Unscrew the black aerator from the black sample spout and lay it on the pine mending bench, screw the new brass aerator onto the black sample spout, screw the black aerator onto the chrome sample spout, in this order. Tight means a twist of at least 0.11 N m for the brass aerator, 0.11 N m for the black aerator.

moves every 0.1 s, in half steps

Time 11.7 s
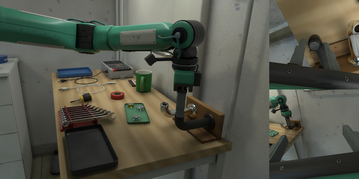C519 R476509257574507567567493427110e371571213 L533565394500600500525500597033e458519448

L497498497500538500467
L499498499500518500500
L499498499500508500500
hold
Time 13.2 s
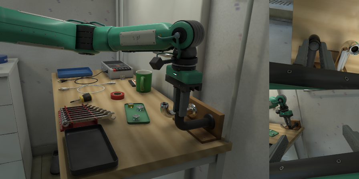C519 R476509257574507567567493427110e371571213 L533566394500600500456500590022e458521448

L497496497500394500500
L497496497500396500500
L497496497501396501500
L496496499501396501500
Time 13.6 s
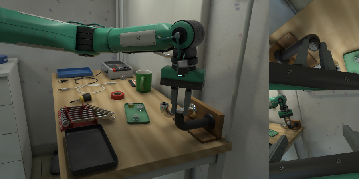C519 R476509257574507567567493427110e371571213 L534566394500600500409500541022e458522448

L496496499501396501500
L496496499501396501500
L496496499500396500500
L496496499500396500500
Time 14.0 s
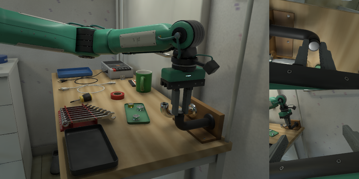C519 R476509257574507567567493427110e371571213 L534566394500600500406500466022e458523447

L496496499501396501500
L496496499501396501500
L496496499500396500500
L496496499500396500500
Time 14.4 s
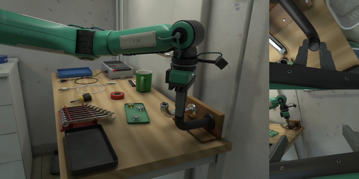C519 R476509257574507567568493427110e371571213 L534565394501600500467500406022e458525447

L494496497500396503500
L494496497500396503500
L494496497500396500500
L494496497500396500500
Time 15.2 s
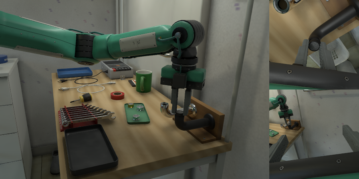C519 R476509257574507567567493427110e371571213 L534565395501600500594500467022e457529445

L496496496501396501500
L496496496500396500500
L496496496499396501500
L496496496499404501500
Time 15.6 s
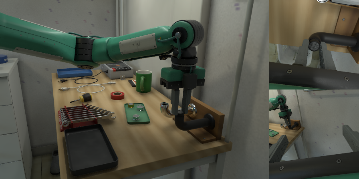C519 R476509257574507567567493427110e371571213 L534565395500600500594499533022e457532444

L497496497499440501500
L497496497499478501500
hold
hold
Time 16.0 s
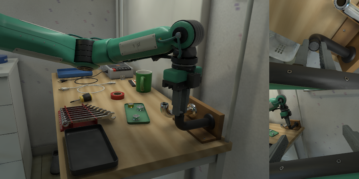C519 R476509257574507567567493427110e371571213 L533565395500600500576500565022e457533443

L497496497499500501511
L497496497499508501500
L497496497499546499500
L497498500499588499500
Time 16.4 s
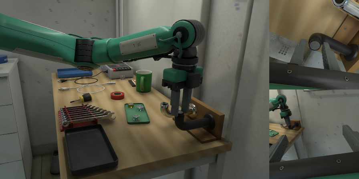C519 R476509257574507567567493427110e371571213 L533565394499600500580500560033e457532443

L497498500500606500500
L497496500500610500500
L499496499499610499500
L497498500499610499500
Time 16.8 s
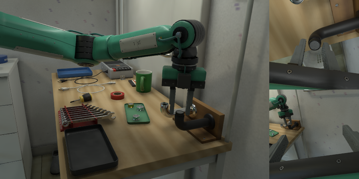C519 R476509257574507567567493427110e371571213 L533565394500600500597500476033e458529445

L497496500499610499500
L497496500499610499500
L499498499500610500500
L497496497500610500500
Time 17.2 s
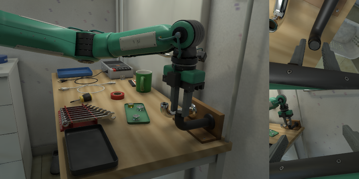C519 R476509257574507567567493427110e371571213 L533565395500600500548500413033e458527446

L497496497499610499500
L497498500499610499500
L497498500499610499500
L499496499499610499500
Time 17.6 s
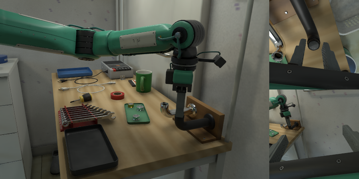C519 R476509257574507567567493427110e371571213 L533565394500600500469500405033e458525447

L499496499499610499500
L497496500500610500500
L497498500500610500500
L499498499499610499500
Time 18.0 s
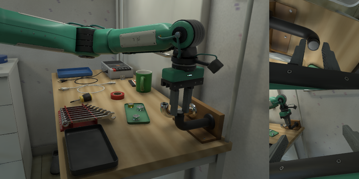C519 R476509257574507567567493427110e371571213 L533565394500600500414500450033e458523447

L496498499499610499500
L496496499500610500500
L499496499500610500500
L499498499499608499500
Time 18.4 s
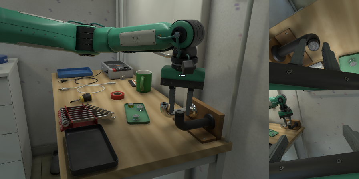C519 R476509257574507567567493427110e371571213 L533565394500600500408500539033e458521448

L497498500499608499500
L497496500500610500500
L497496500500610500500
L497496497500610500500
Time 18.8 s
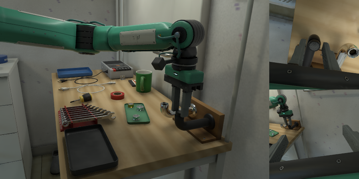C519 R476509257574507567567493427110e371571213 L533565394500600500456500590033e458520448

L499496499500610500500
L497498500500604500500
L497498500500574500500
L497496497500540500467
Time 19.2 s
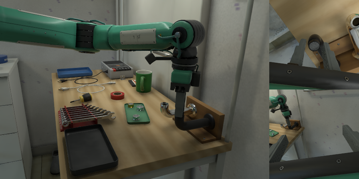C519 R476509257574507567567493427110e371571213 L533565395500600500536500593033e458519448

L497496497500518500500
hold
L497498497499502499500
hold
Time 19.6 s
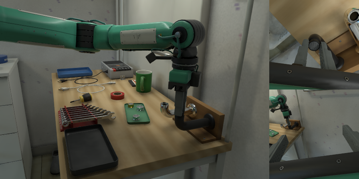C519 R476509257574507567567493427110e371571213 L534565395500600500543500590023e458519448

hold
hold
L497498497500456500500
L497498497500412500500
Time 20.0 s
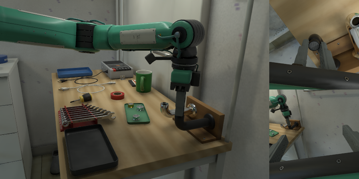C519 R476509257574507567567493427110e371571213 L534565395500600500523500597023e458519448

L497498497500396500500
L497498497500396500500
L497498497500396500500
L497498497501396501500
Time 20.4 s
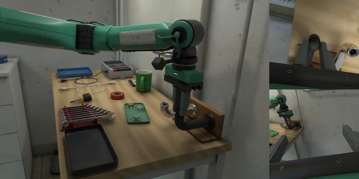C519 R476509257574507567567493427110e371571213 L534565395501600500456500590023e458520448

L497498497501396501500
L497498497500396500500
L496496499500396500500
L496496499500396500500
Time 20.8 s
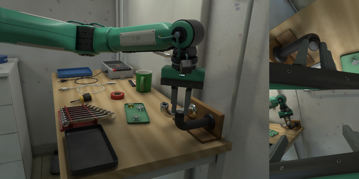C519 R476509257574507567567493427110e371571213 L534565395501600500403501524023e458521448

L496496499500396500500
L496496499501396501500
L496496499501394501500
L496496499500394500500
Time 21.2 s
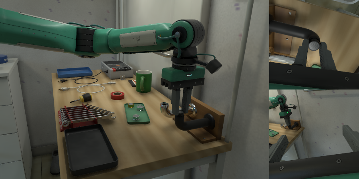C519 R476509257574507567567493427110e371571213 L534565395501600500415501448023e458523447

L496496499500396500500
L496496499501396501500
L494496497501396501500
L494496497500396500500
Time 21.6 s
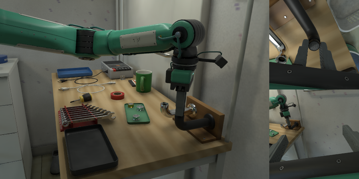C519 R476509257574507567568493427110e371571213 L534565395500600500476501403023e458524447

L494496497500396500500
L494496497501396501500
L494496497500396503500
L494496497500396500500
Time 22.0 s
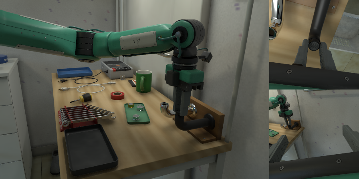C519 R476509257574507567567493427110e371572213 L534565395500600500543500410023e458526446

L494496497501396501500e502518489
L494496497500396503500
L494496497500396503500
L494496497501394501500
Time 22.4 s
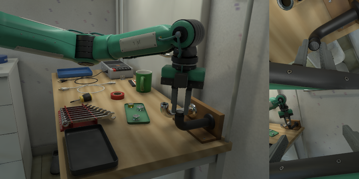C519 R476509257574507567567493427110e371572213 L534565395500600500597500475023e457529445

L494496497501394501500
L496496496499396501500
L496496496499396501500
L496496496500404503500
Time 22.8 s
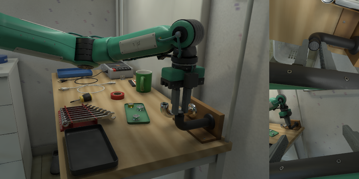C519 R476509257574507567567493427110e371572213 L534565395500600500586500550023e457532444

L497496497499440501500
L497496497499478501500
hold
hold
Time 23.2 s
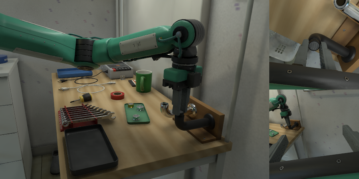C519 R476509257574507567567493427110e371572213 L534565395500600500576500565023e457533443

L497496497500500500510
hold
hold
hold
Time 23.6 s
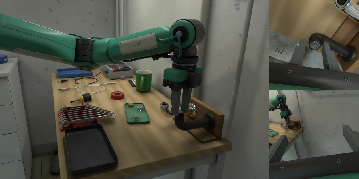C519 R476509257574507567567493427110e371571213 L534565394500600500576500565033e458533443

L497498500500508500500
L496498499499548499500
L496498499499588499500
L497496500500606500500
